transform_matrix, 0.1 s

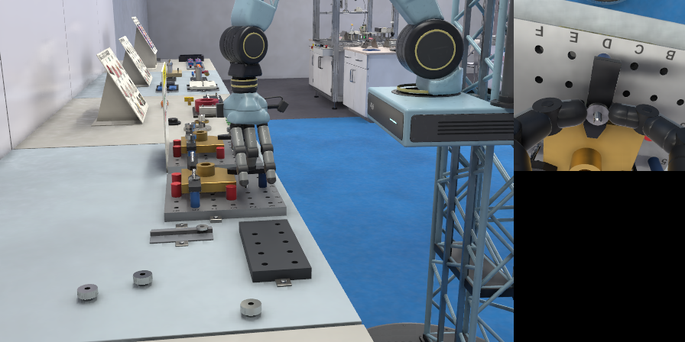R 497 89 70, 0 0 -100, -21 98 0, 20, tips 0 -24 158, 30 110 169, 0 19 159, -30 110 169. Base. Camera 522 1415 427, -4 -96 -27, -100 4 -1
matrix: -0.978 -0.207 -0.003 0.497 -0.207 0.978 0.003 0.089 0.002 0.003 -1.000 0.070; gripper: 0.020; thumb: 0.000 -0.024 0.158; index: 0.030 0.110 0.169; middle: 0.000 0.019 0.159; ring: -0.030 0.110 0.169
base: 0.000 0.000 0.000

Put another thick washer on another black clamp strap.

matrix: -0.978 -0.207 -0.003 0.497 -0.207 0.978 0.001 0.089 0.002 0.002 -1.000 0.069; thumb: 0.000 -0.025 0.158; index: 0.030 0.109 0.169; middle: 0.000 0.020 0.159; ring: -0.030 0.109 0.169
